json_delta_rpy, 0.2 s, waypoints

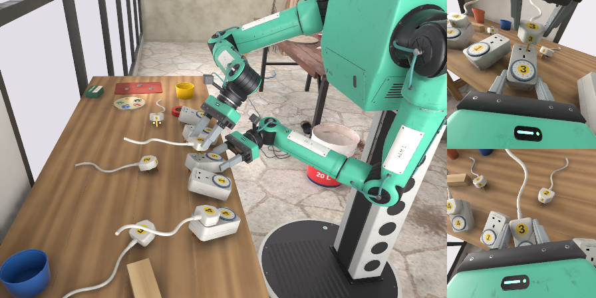R 541 35 114, 61 29 -73, 43 -90 0, 49. L 487 10 27, 88 42 -23, 43 -90 1, 59. Base. Camera 633 829 572, -17 -84 -52, -98 17 5

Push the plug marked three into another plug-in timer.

{"right": {"position": {"x": -8.2, "y": -1.2, "z": -3.8}, "rotation": {"roll": -0.1, "pitch": -0.7, "yaw": 0.8}, "grip": 0.35}, "left": {"position": {"x": -0.1, "y": -0.2, "z": 0.2}, "grip": 0.45}, "base": {"forward": 0.2, "left": -0.4, "turn_left": 0.0}}
